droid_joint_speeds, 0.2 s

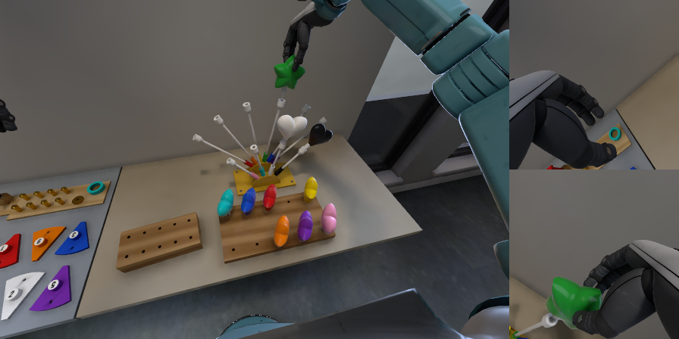R joints 101 35 -69 63 74 -77 31, 653 -245 432, 0 18 -98, 100 0 0, 29, tips 15 24 124, 23 69 125, 6 68 125. L joints 86 68 -51 108 74 -91 34, 488 360 421, 0 -1 -100, -100 0 0, 36, tips 15 -22 125, 24 -72 125, 6 -73 125. Torso joints 371. Base. Head -13 48. Camera 124 -18 626, 65 -15 -74, -23 -97 0

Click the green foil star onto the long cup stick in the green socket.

[-0.06, 0.09, 0.00, 0.18, -0.05, 0.05, 0.08, 0.85, 0.000, 0.000, 0.000, 0.000, 0.000, 0.000, 0.000, 0.000, 0.000, 0.00, 0.00, 0.00, 0.00, 0.00, 0.00, 0.00, 0.63, 0.000, 0.000, 0.000, 0.000, 0.000, 0.000, 0.000, 0.000, 0.000, 0.000, 0.000, 0.000, 0.00, 0.00, 0.00]
